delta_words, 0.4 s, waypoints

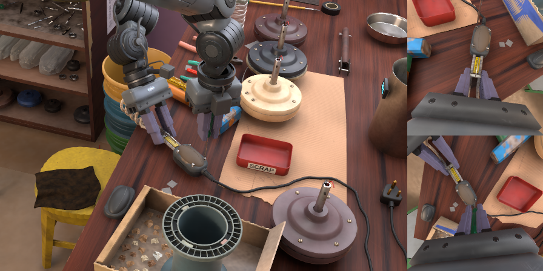R 71 673 771, 0 100 0, 92 0 40, 13. L -18 761 847, 43 77 -48, -74 0 -68, 25. Camera 782, 6 66 75, 100 -9 0

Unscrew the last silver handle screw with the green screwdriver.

R right 1 up 18 near 4 tipaway 0 close 12 L right 0 tipaway 0 open 20
